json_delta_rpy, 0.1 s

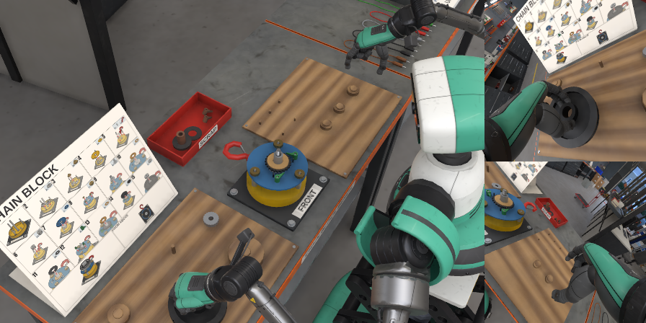R 363 -262 1104, 1 0 -100, 94 34 1, 47, tips 15 4 124, 15 89 126, 7 43 74, -10 40 66, -21 39 59. L 376 485 979, 0 -1 -100, -95 -32 0, 33, tips 15 -22 124, 25 -69 125, 5 -69 125, -10 -41 58, -22 -41 53. Base. Camera 23 837 2048, 35 -53 -77, -83 -56 0

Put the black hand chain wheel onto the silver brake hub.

{"left": {"position": {"x": 2.3, "y": -20.8, "z": 8.5}, "grip": 0.19}}
